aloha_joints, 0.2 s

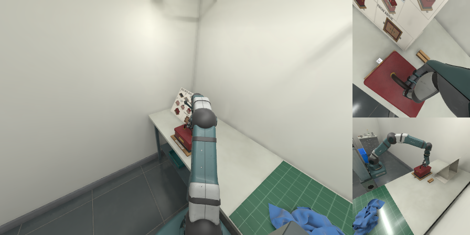R joints 38 44 64 73 54, 552 -344 157, 1 61 -79, -4 -79 -61, 8, tips 15 32 124, 23 54 126, 6 55 125. Torso joints 563. Base. Head -33 35. Camera 14 125 733, 69 -45 -57, -54 -84 0
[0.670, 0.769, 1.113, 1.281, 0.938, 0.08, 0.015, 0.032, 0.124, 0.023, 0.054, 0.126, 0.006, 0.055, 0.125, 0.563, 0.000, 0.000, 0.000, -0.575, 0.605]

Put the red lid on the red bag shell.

[0.670, 0.770, 1.114, 1.279, 0.938, 0.00, 0.016, 0.040, 0.122, 0.023, 0.048, 0.123, 0.006, 0.053, 0.124, 0.563, 0.000, 0.000, 0.000, -0.575, 0.605]
